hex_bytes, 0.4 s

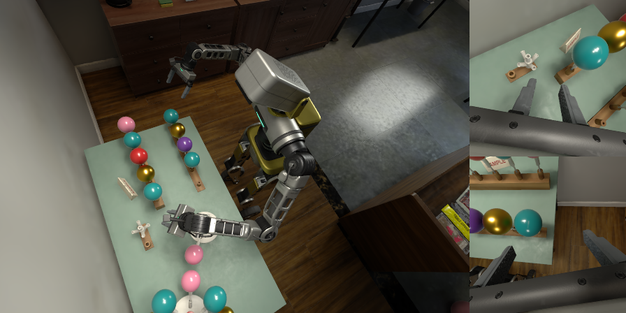R -146 948 826, -40 84 -37, -68 -1 73, 110. L -113 975 185, -61 76 22, 31 -3 95, 38. Base. Camera 1207, 14 89 44, 99 -16 0

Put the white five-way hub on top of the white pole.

8008008008008008000008015EFC2781E7CA807A89800800800
